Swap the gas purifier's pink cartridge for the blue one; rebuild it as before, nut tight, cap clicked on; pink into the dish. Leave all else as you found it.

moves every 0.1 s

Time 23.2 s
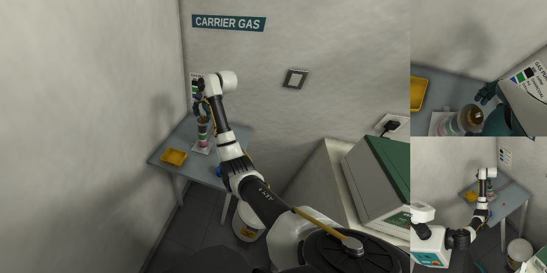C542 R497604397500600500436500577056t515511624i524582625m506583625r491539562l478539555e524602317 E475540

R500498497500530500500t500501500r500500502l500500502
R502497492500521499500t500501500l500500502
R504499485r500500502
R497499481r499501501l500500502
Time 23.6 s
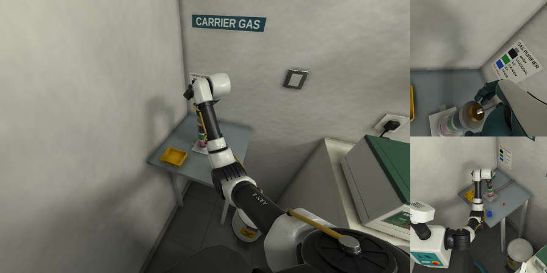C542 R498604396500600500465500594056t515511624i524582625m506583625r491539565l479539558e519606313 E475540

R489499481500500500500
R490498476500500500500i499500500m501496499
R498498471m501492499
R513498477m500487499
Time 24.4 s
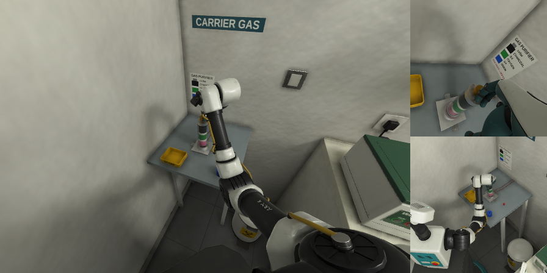C542 R506603387500600500465500594051t515511624i524579625m507577624r490540566l478539559e526611311 E475540

R494499526m500505500
R479499517i501507501m500505501
R470499504i503512501
R467499493i503512501
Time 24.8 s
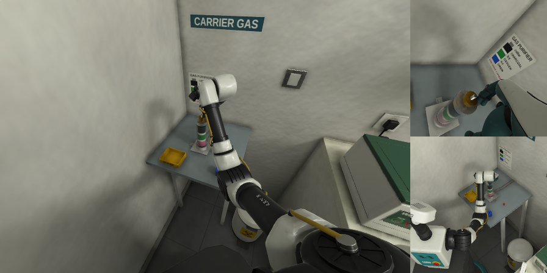C542 R502604394500600500467500594057t515511624i520585625m506582625r490540566l478539559e520607312 E475540

R469498484i504502500
R484497476i502497500
R500497470i501496500m501494499
R517498477i500496500m500492499
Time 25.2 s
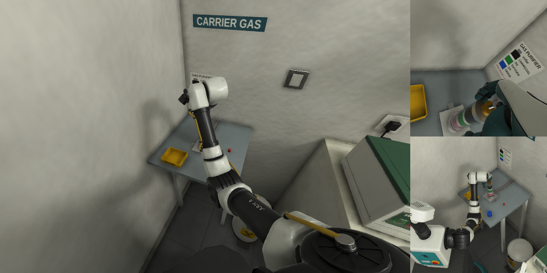C542 R495603388500600500466500594061t515511624i525586625m507588626r490540566l478539559e516610308 E475540

R528498490i499497500m499491499
R531499506m498494499
R527500517
R510500523m498501500
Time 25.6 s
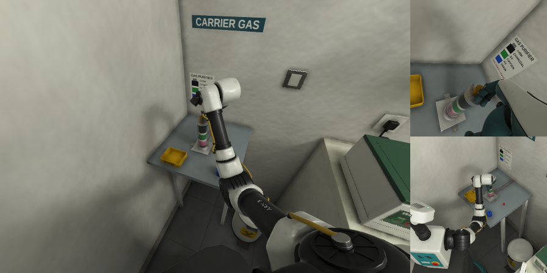C542 R506603387500600500465500594052t515511624i524577625m507579625r490540566l478539559e526611311 E475540

R494499525i500505500m499503501
R479498516i500508500m500503501
R470499505i502513500
R466498493i503514501
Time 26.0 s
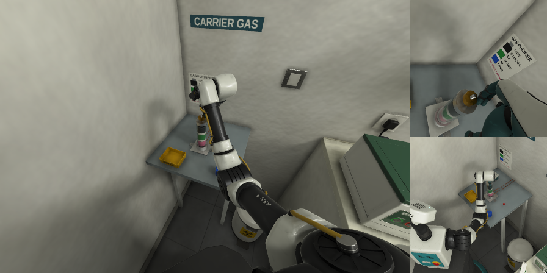C542 R502603394500600500467500595056t515511624i519583625m506582625r490540566l478539559e520607313 E475540

R467498484i504506500
R483497475i503499500
R500498470i501496500m501494499
R517497477i500495500m500493499
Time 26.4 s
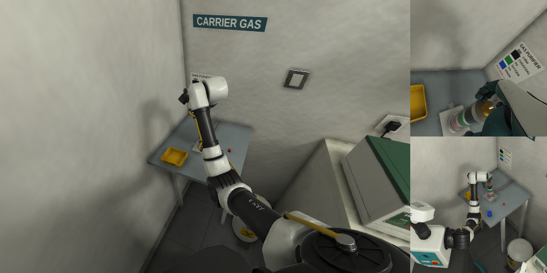C542 R496603386500600500466500594061t515511624i525587625m507588626r490540566l478539559e516610308 E475540

R528498490i499496500m499491498
R531498505m498493499
R527499516
R510499523m499501501
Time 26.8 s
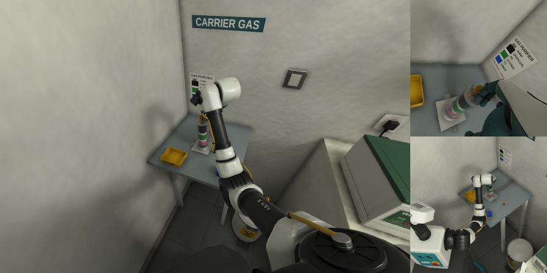C542 R504603386500600500465500594053t515511624i524580625m507579624r490540566l478539559e526611311 E475540

R494499525m500503501
R479499517i500508501m500503501
R470499505i502513501m500503500
R466499493i503514501
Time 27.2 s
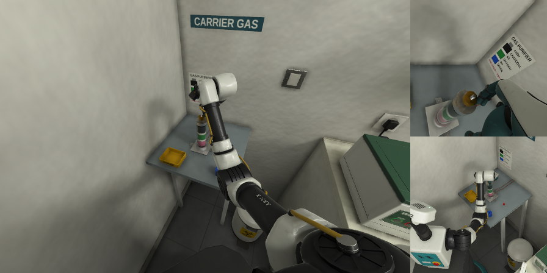C542 R504603394501600500467500594053t515511624i520577625m506581625r490540566l478539559e520606313 E475540

R468498484i505504500
R484497475i502498500
R500497470i500496500m501494500
R516498477i499495500m500492499
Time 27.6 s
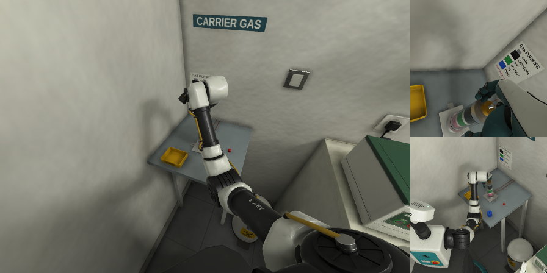C542 R496603388500600500466500594061t515511624i524587625m507589626r490540566l478539559e516609308 E475540

R527498490m499490499
R531498505m498493499
R528500516
R511500523m498500501
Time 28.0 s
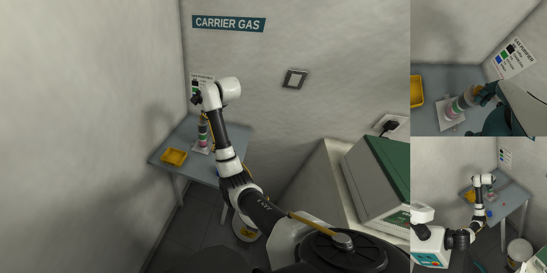C542 R506602387500600500465500594052t515511624i524578625m507579624r490540566l478539559e526611311 E475540

R494499524m499503500
R479499516i501508500m500503500
R471499506i502512501
R471499505i503512500
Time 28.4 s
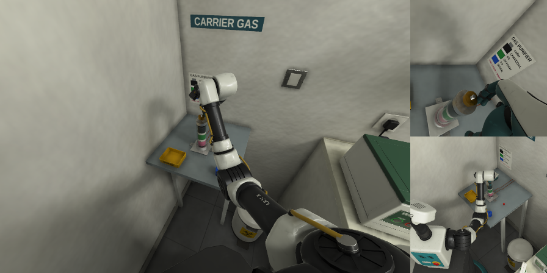C542 R504603394500600500467500594054t515511624i520579625m506581625r490540566l478539559e521606313 E475540

R478500509i503503500
R491499509i501498500
R500498504i500496500
R502498500i500496500
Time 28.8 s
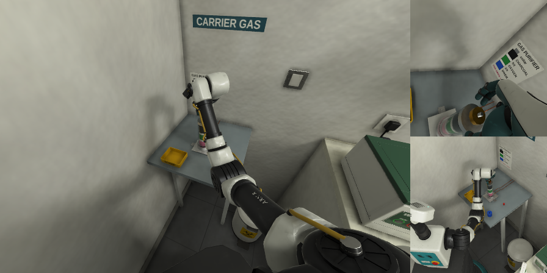C542 R498603397500600500466500594057t515511624i524585625m506582625r490540566l478539559e519604314 E475540

Ri500497500
hold
hold
hold
